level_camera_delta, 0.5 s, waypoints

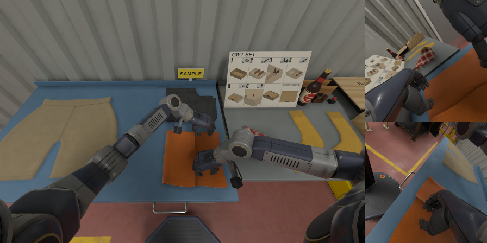R 97 629 217, 18 98 0, -98 18 4, 26, tips 15 28 124, 21 69 125, 4 70 125, -12 71 122, -28 73 109. L 100 630 407, 19 98 0, -98 19 3, 31, tips 15 -25 124, 21 -71 125, 4 -71 125, -12 -72 121, -28 -74 109. Base. Head 0 53. Camera 1507, 0 80 60, 100 0 0

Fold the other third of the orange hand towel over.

R544499494499498515506t500495500i500502500m500500500r500500500l500500500 L541498500500498516502t500502500i500500500m500500500r500499501l500500500 B500500500 E502496
